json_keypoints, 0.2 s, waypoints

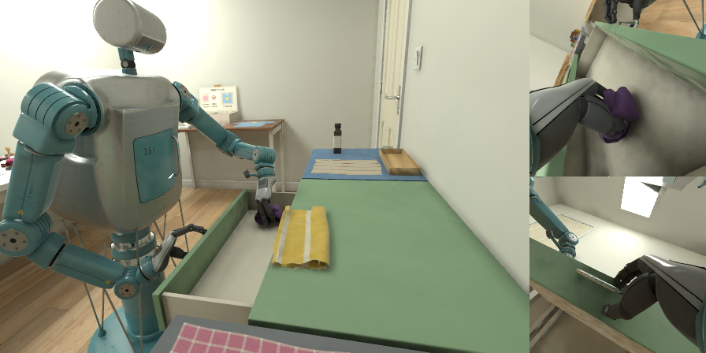R 312 -84 708, 87 46 -15, 13 7 99, 48, tips 15 16 124, 22 78 125, 4 80 126. L 462 128 694, 25 0 -97, -3 100 -1, 20, tips 18 -36 123, 21 -93 128, 3 -49 127. Base. Camera 685 -750 1132, -24 92 -30, 97 24 -6
{"right": {"points": [206.8, -139.8, 726.4, 306.9, -86.5, 674.5, 316.1, -81.7, 741.9], "thumb": [15.3, 15.7, 124.5], "index": [21.5, 77.9, 125.1], "middle": [4.2, 79.9, 125.7]}, "left": {"points": [432.9, 128.6, 809.9, 461.8, 148.1, 693.4, 463.1, 108.3, 693.8], "thumb": [17.8, -36.3, 123.3], "index": [20.6, -92.9, 127.7], "middle": [3.0, -49.4, 126.8]}, "base": [0.0, 0.0, 0.000]}

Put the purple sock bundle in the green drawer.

{"right": {"points": [185.9, -151.6, 732.0, 284.1, -99.0, 671.1, 296.1, -92.2, 753.0], "thumb": [15.3, 9.2, 124.5], "index": [21.5, 84.3, 125.1], "middle": [3.3, 90.9, 125.7]}, "left": {"points": [434.1, 128.6, 810.9, 461.8, 157.1, 694.1, 463.7, 99.6, 694.6], "thumb": [14.8, -18.3, 124.3], "index": [21.6, -90.9, 126.7], "middle": [3.0, -73.4, 127.8]}, "base": [0.1, -0.1, 0.000]}
